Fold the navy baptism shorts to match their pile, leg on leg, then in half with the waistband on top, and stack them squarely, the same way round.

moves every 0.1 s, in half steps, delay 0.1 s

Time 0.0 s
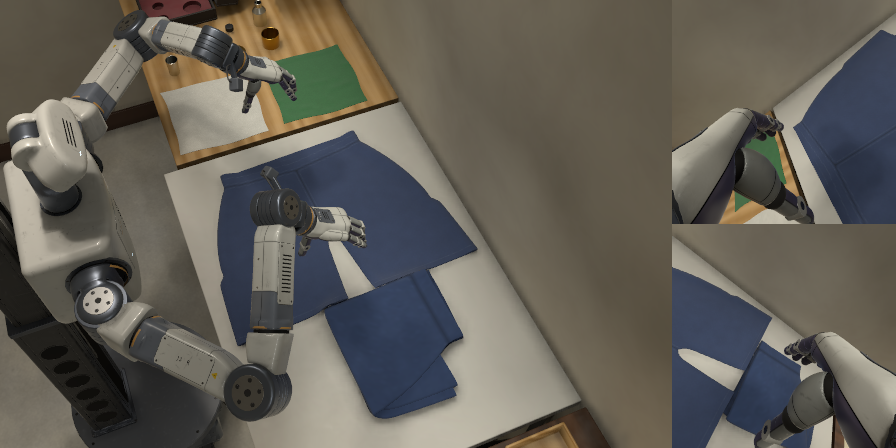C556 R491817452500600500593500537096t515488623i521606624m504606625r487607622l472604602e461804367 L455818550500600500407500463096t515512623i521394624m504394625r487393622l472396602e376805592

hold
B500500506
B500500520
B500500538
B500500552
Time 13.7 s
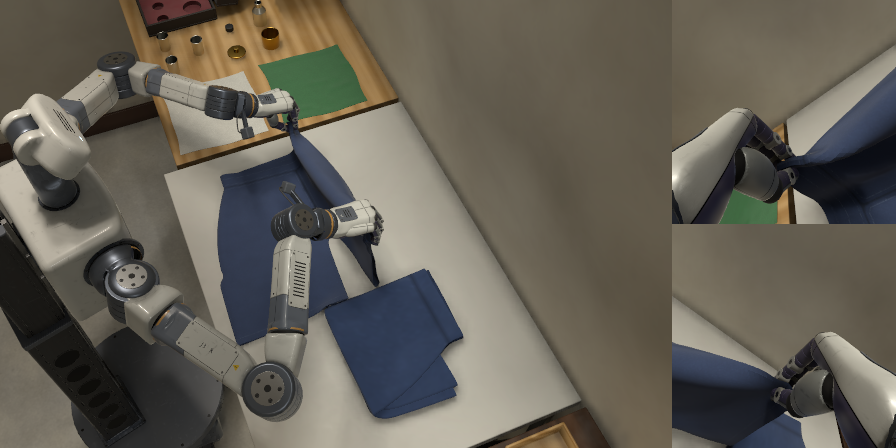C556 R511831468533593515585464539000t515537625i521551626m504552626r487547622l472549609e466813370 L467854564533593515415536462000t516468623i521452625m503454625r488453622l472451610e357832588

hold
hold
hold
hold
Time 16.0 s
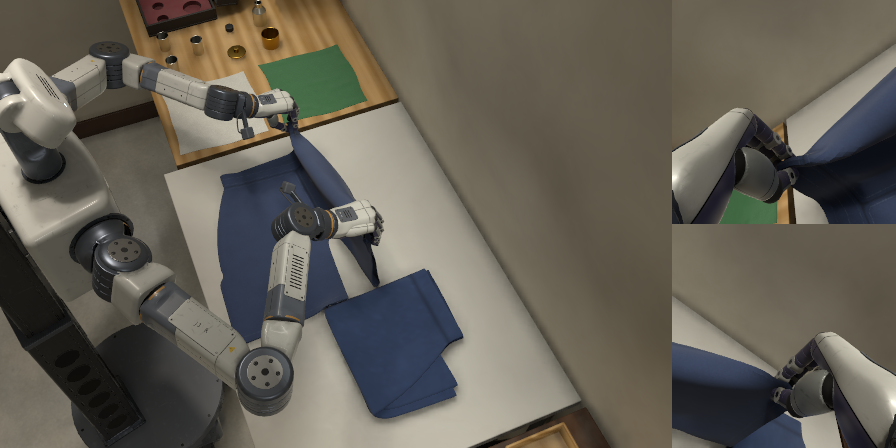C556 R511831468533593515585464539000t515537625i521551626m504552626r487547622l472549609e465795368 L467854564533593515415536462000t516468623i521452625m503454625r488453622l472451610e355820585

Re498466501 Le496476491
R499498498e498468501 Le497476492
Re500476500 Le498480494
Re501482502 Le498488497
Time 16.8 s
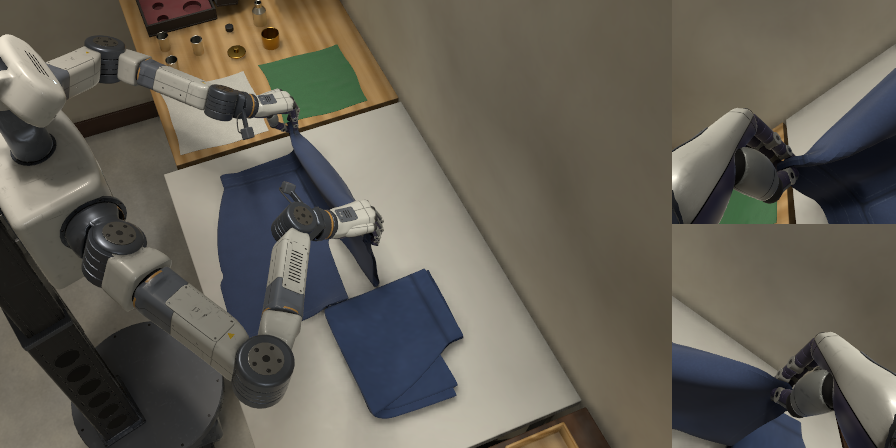C556 R511831468533593515585464539000t515537625i521551626m504552626r487547622l472549609e464785368 L467854564533593515415536462000t516468623i521452625m503454625r488453622l472451610e354813582

hold
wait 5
L498500501
R500498503 L497500502 B500500499
R499498506 L495500504 B500500498
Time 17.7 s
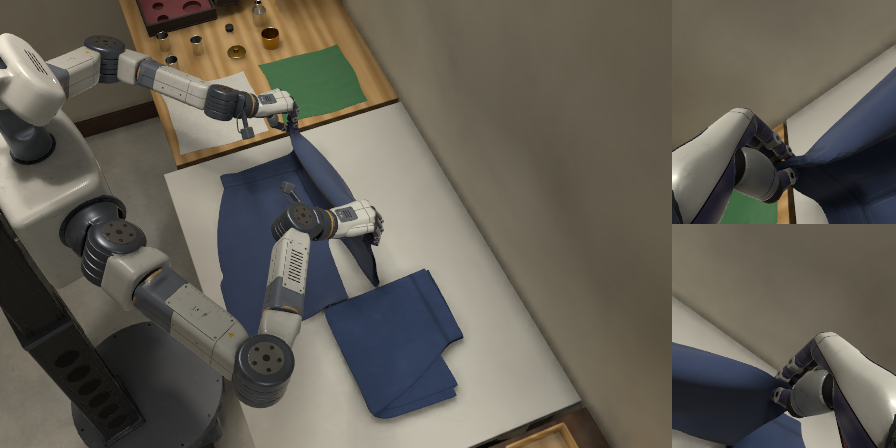C556 R511831468533593515585464539000t515537625i521551626m504552626r487547622l472549609e464785368 L467854564533593515415536462000t516468623i521452625m503454625r488453622l472451610e354813582

R499500508500498500500 L495498506500498500500 B500500497
R500500510 L492500509 B500500495
R500500513500496500500 L490500510500498500500 B500500494
R498498517 L487500513500496500500 B500500493
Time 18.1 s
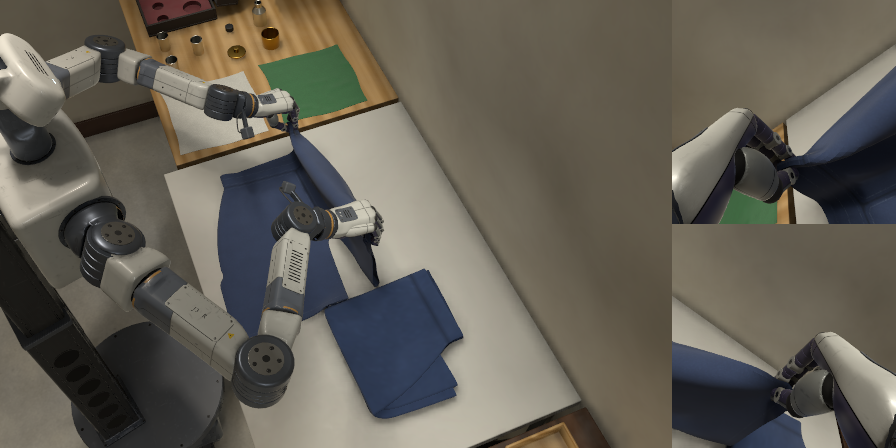C556 R511831468533593515585464539000t515537625i521551626m504552626r487547622l472549609e464786368 L467854564533593515415536462000t516468623i521452625m503454625r488453622l472451610e354813582

R497498522500496500500 L487498515500496500500 B500500491
R497500525500496500500 L483500518500496500500 B500500490
R498500527500496500500 L480500520500496500500 B500500489
R497500530500494500500 L479500521500494500500 B500500488
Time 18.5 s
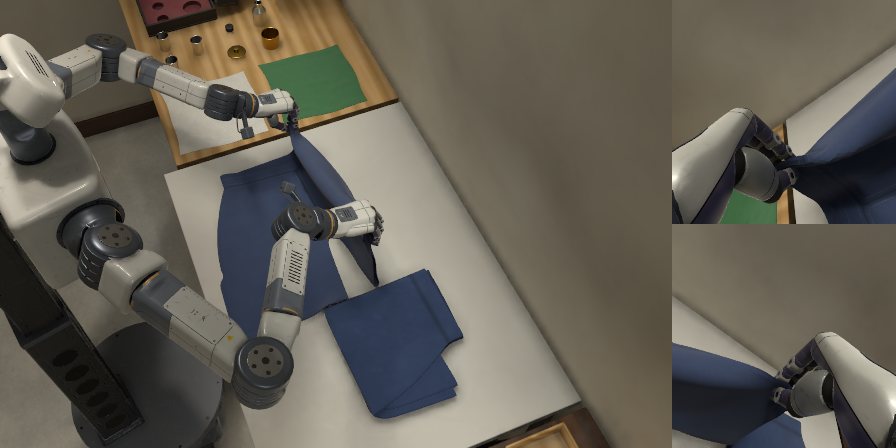C556 R511831468533593515585464539000t515537625i521551626m504552626r487547622l472549609e464787368 L467854564533593515415536462000t516468623i521452625m503454625r488453622l472451610e354813583

R497498532500494500500 L478498524500494500500 B500500486
R497498535500494500500 L475500527500494500500 B500500485
R498498537500494500500 L473500528500492500500e476490511 B500500484
R498500540500492500500 L472500529500492500500 B500500484
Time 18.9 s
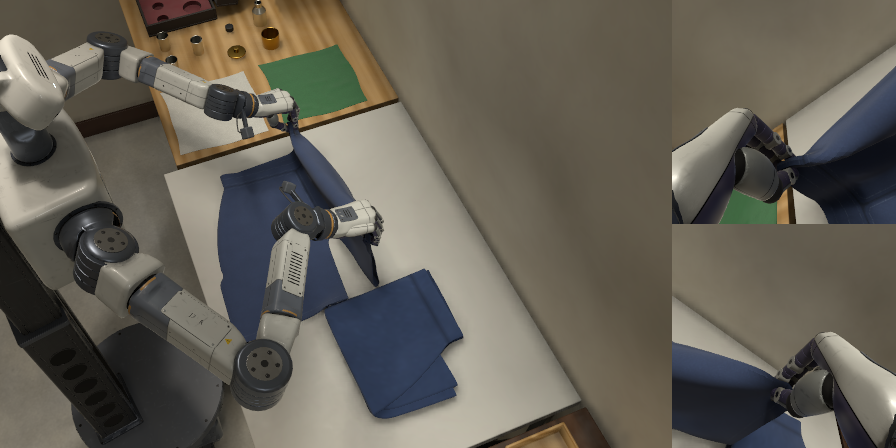C556 R511831468533593515585464539000t515537625i521551626m504552626r487547622l472549609e463789368 L467854564533593515415536462000t516468623i521452625m503454625r488453622l472451610e355812585

R496500541502492499500 L470498530500492500500 B500500483
R494500545502492499500 L469500531501492502500 B500500481
R494498548500492500500 L467500533501492502500 B500500480
R495498549500490500500 L467498535500492500500 B500500480
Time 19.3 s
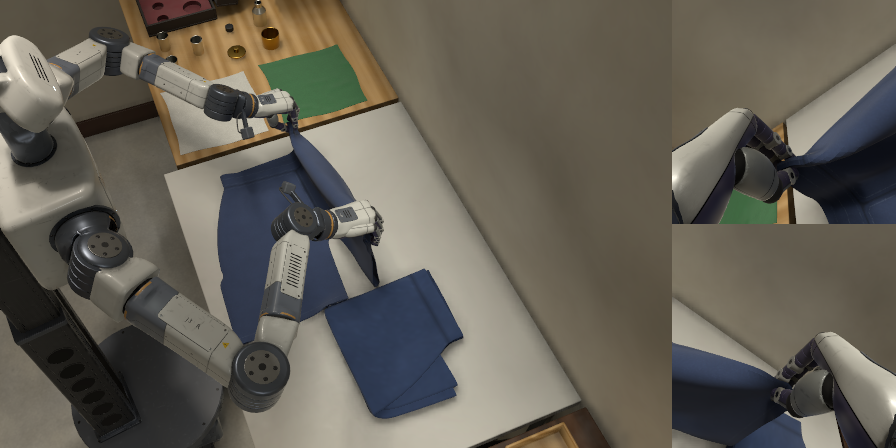C556 R511831468533593515585464538000t515537625i521551626m504552626r487547622l472549609e462791368 L467854564533593515415536462000t516468623i521452625m503454625r488453622l472451610e356811587

R495500549500490500500 L464500538500490500500 B500500479
R494500552500490500500 L464500538500490500500 B500500478
R494500555500490500500 L462500539500490500500 B500500477
R494500555500490500500 L462500539500490500500e462482516 B500500477
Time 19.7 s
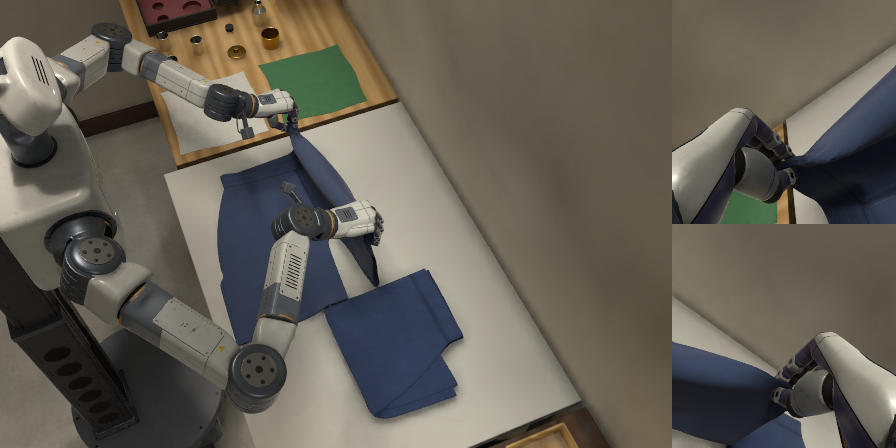C556 R511831468533593515585464539000t515537625i521551626m504552626r487547622l472549609e461794368 L467854564533593515415536462000t516468623i521452625m503454625r488453622l472451610e357809588

R494500555500490500500 L460500540500490500500 B500500477
R495498556500490500500 L462498542500490500500 B500500477
R494498558499490498500 L459500542500490500500 B500500476
R494500558500490500500 L459500542500490500500 B500500476
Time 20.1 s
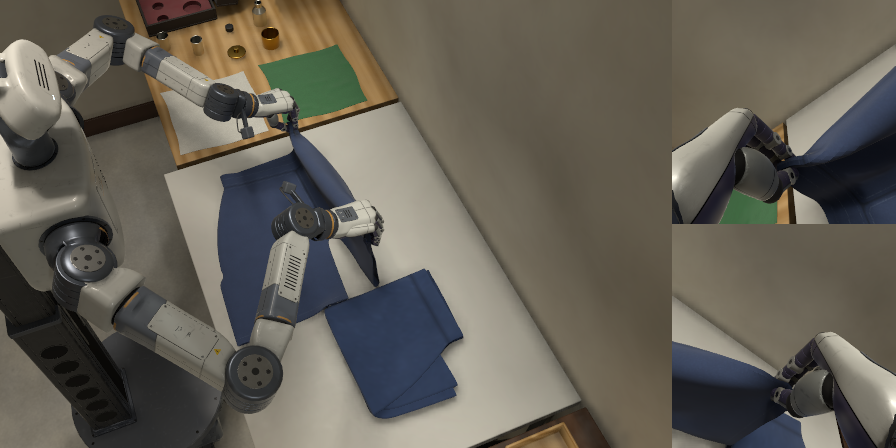C556 R511831468533593515585464539000t515537625i521551626m504552626r487547622l472549609e459796369 L467854564533593515415536462000t516468623i521452625m503454625r488453622l472451610e359806591

R494500558502490499500 L459500542500488500500 B500500475
R495498559502488499500 L459500542501488502500 B500500475
R493498560500488500500 L459500542500490500500 B500500475
R495498559500490500500 L459500542500490500500 B500500476
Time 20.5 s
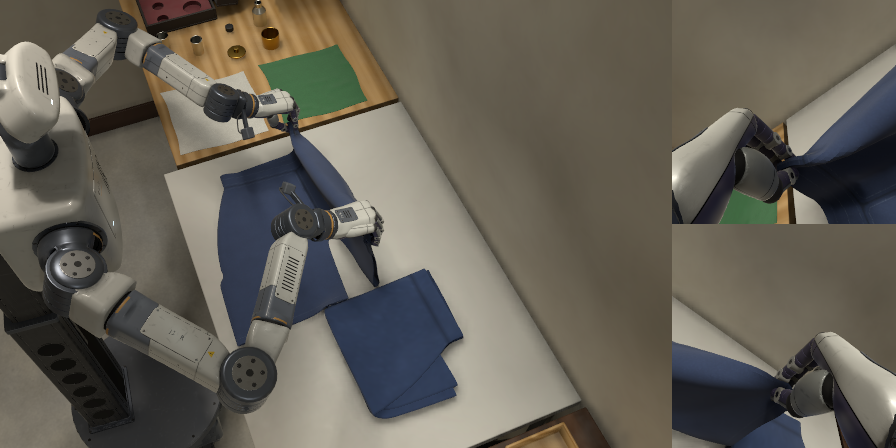C556 R511831468533593515585463539000t515537625i521551626m504552626r487547622l472549609e456797369 L467854564533593515415536462000t516468623i521452625m503454625r488453622l472451610e361803593

R492500559500490500500 L458500544500490500500 B500500475
R494500558500490500500 L459500542500490500500 B500500476
R495500556500490500500 L460498540500490500500 B500500476
R494500558500490500500 L460500540500488500500 B500500476
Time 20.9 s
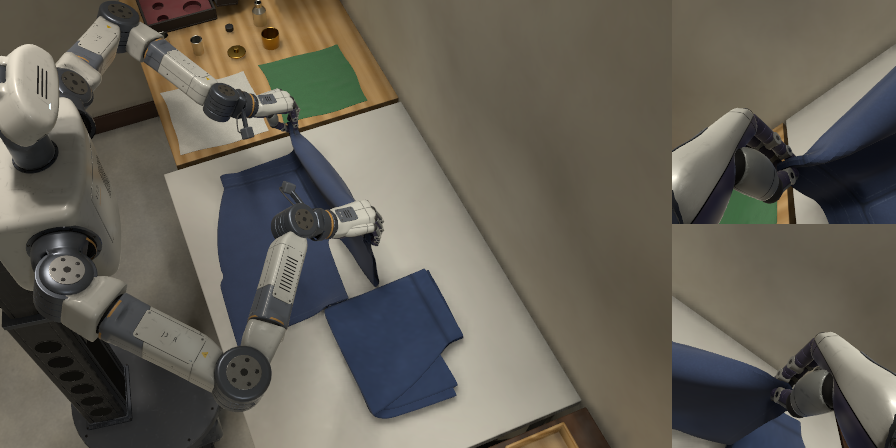C556 R511831468533593515585464539000t515537625i521551626m504552626r487547622l472549609e454798370 L467854564533593515415536462000t516468623i521452625m503454625r488453622l472451610e363799594

R492500556500490500500 L460500540500490500500 B500500476
R494498555500490500500 L460500540500490500500 B500500477
R494498552502490499500 L464498538500490500500 B500500478
R494500552502490499500 L465500537501490502500 B500500479
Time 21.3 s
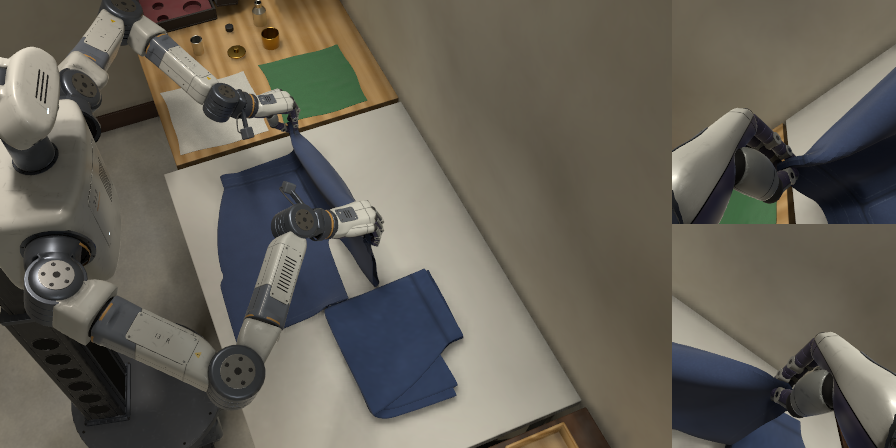C556 R511831468533593515585464539000t515537625i521551626m504552626r487547622l472549609e451799371 L467854564533593515415536462000t516468623i521452625m503454625r488453622l472451610e365793595

R495500549500490500500 L465500537501492502500 B500500479
R496500548500490500500 L467500535500492500500 B500500480
R495500546500492500500 L467500533500492500500 B500500481
R496500544500492500500 L467500533500492500500 B500500482
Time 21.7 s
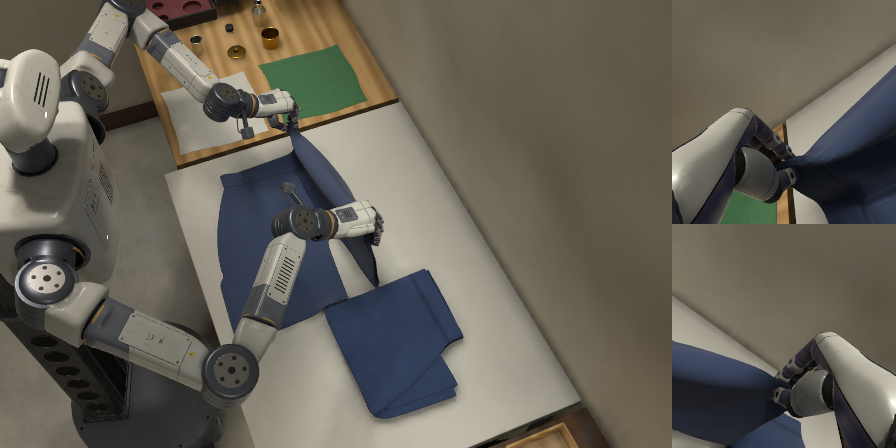C556 R511831468533593515585464539000t515537625i521551626m504552626r487547622l472549609e448799371 L467854564533593515415536463000t516468623i521452625m503454625r488453622l472451610e368788596

R496498541500492500500 L470500530500492500500 B500500483
R496498538500492500500 L473500528500492500500 B500500484
R495498536500494500500 L475498527500492500500 B500500484
R497498535500494500500 L477500525500494500500 B500500485
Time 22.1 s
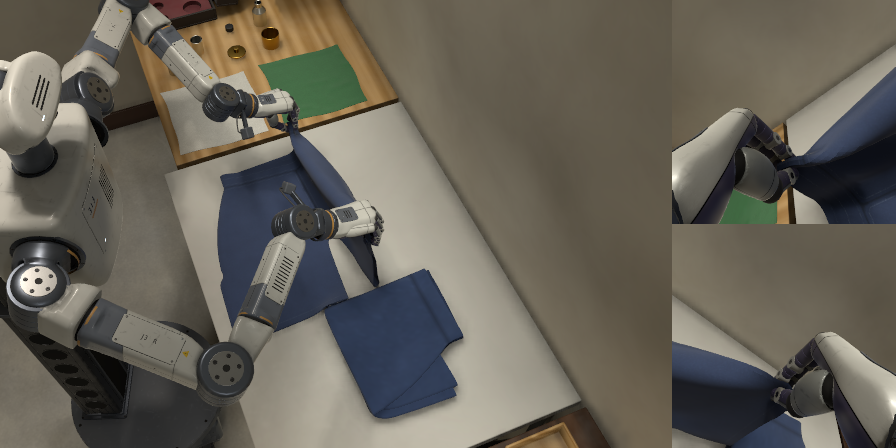C556 R511831468533593515585464539000t515537625i521551626m504552626r487547622l472549609e446799372 L467854564533593515415536462000t516468623i521452625m503454625r488453622l472451610e371783595

R497500530 L478500524500494500500 B500500487
R497500530500496500500 L479500521 B500500488
R497500525502494499500 L482500519500496500500 B500500490
R497500522 L485500517500496500500 B500500491
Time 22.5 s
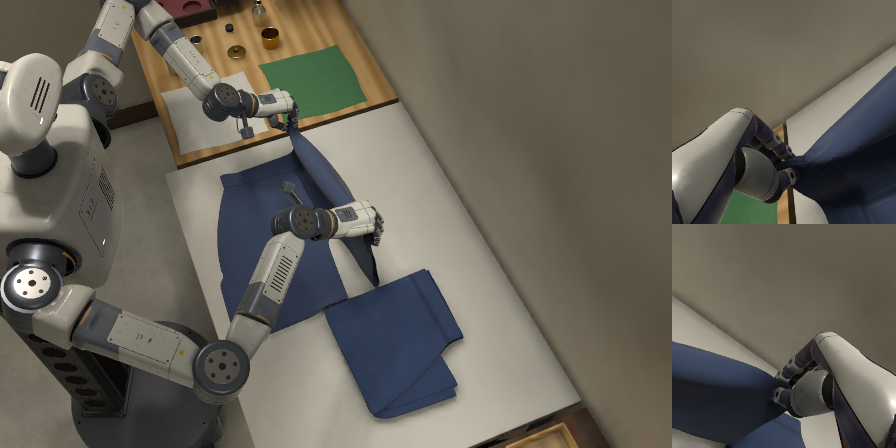C556 R511831468533593515585464539000t515537625i521551626m504552626r487547622l472549609e444798373 L467854564533593515415536463000t516468623i521452625m503454625r488453622l472451610e374778595

R499500518500496500500 L485500514501496502500 B500500492
R498500517 L487500513501496502500 B500500493
R498498514 L490500510 B500500494
R498500511499498498500 L493500508500498500500 B500500495
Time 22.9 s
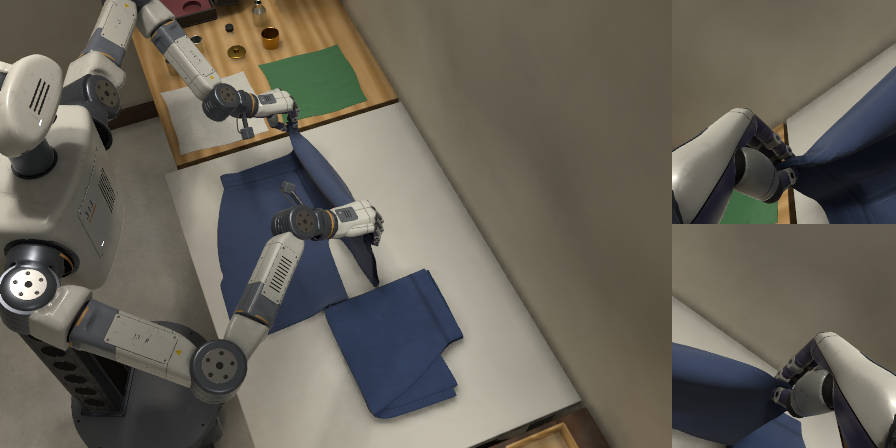C556 R511831468533593515585464539000t515537625i521551626m504552626r487547622l472549609e443798374 L467854564533593515415536462000t516468623i521452625m503454625r488453622l472451610e375776595

L496500505
R500500503 L497500502 B500500499
hold
hold
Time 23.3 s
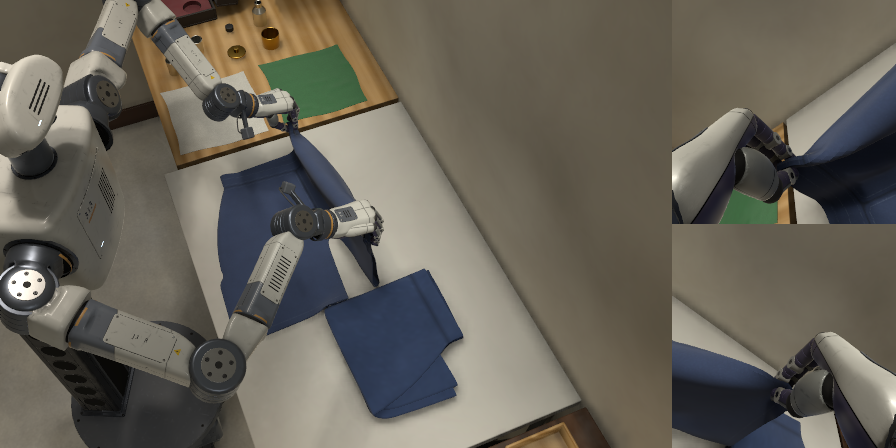C556 R511831468533593515585463539000t515537625i521551626m504552626r487547622l472549609e443798374 L467854564533593515415536462000t516468623i521452625m503454625r488453622l472451610e376775594

hold
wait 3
R482494493498500504500 L489494496500500497500
R465488487496498508500 L478488491501500494500
R451488479497498510500 L470490487502500493500
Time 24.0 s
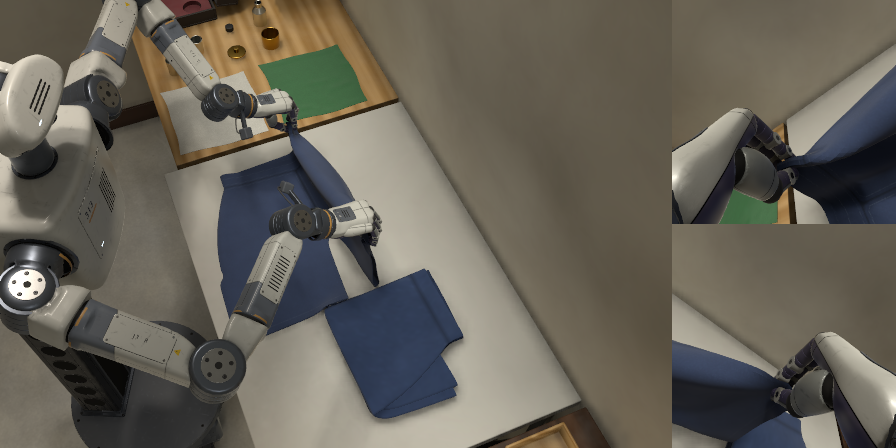C556 R509830468532594514585465539000t515537625i521551626m504552626r487547622l472549609e443798373 L466854563534593515415537462000t516468623i521452625m503454625r488453622l472451610e376775594

R449494476497498510500 L468494484504498492500
R443502475496498511500 L465500484504498492500
R441506475494498509500 L465504484504498492500
R435512471494500509500 L463506485504500492500
